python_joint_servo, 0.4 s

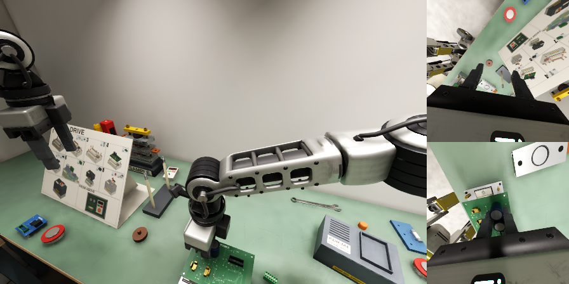R joints 97 0 -106 98 -85 73 16, 338 71 119, 0 0 -100, 99 -17 0, 23. L joints 118 79 -95 102 -80 111 -43, 371 420 311, 0 0 -100, 92 38 0, 62. Torso joints 426. Base. Camera 129 18 525, 85 17 -50, 19 -98 0
right.servo_j([1.693, 0.007, -1.855, 1.713, -1.488, 1.278, 0.275])
right.gripper.move(0.023)
left.servo_j([2.064, 1.381, -1.663, 1.772, -1.396, 1.933, -0.758])
left.gripper.move(0.062)
torso.move(0.426)
base.move(0.000, 0.000, 0.000)

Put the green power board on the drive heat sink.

right.servo_j([1.669, -0.036, -1.900, 1.701, -1.507, 1.233, 0.302])
right.gripper.move(0.013)
left.servo_j([2.066, 1.380, -1.662, 1.771, -1.395, 1.936, -0.758])
torso.move(0.425)
